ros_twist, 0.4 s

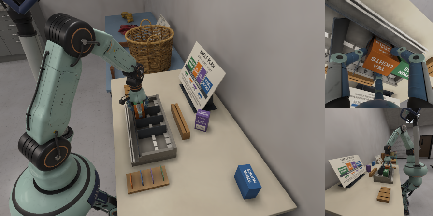R 257 356 124, 0 2 -100, -17 99 2, 61, tips 0 -38 146, 34 20 146, -33 19 147. Base. Camera 362 -422 821, 2 75 -66, 100 -5 -3

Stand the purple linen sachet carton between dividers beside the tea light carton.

twist: {linear: {x: 0.000, y: 0.000, z: 0.038}, angular: {x: 0.00, y: 0.00, z: 0.00}}
gripper: {position: 0.077}
thumb: {thumb_x: 0.000, thumb_y: -0.015, thumb_z: 0.002}
index: {index_x: 0.015, index_y: 0.007, index_z: 0.000}
middle: {middle_x: -0.016, middle_y: 0.009, middle_z: 0.000}
cmd_vel: {linear: {x: 0.000, y: 0.000}, angular: {z: 0.000}}
